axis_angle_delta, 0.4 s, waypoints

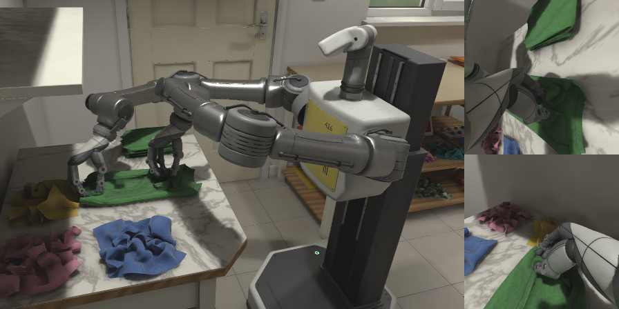R 783 -40 828, -9 45 -89, 99 13 -3, 17, tips 16 34 134, 25 67 136, 6 67 136, -12 71 131. L 571 -73 834, 4 42 -91, -71 66 27, 17, tips 16 -34 134, 25 -67 135, 6 -67 135, -11 -68 131. Base. Camera 739 922 1457, -30 -82 -49, -95 31 5

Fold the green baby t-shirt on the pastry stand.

right position: -0.8 -2.5 0.4; rotation: -0.99 -0.11 -0.01 15.8; gripper: 2.2; thumb: 0.0 -0.5 0.0; index: 0.0 0.4 0.0; middle: 0.0 0.3 0.0; ring: 0.1 0.0 0.0
left position: -0.4 -3.6 0.1; rotation: -1.00 0.02 -0.01 16.2; gripper: 2.2; thumb: 0.0 0.2 0.0; index: 0.0 -0.3 0.0; middle: 0.0 -0.3 0.0; ring: 0.0 -0.4 0.0
base: 0.0 0.0 0.0
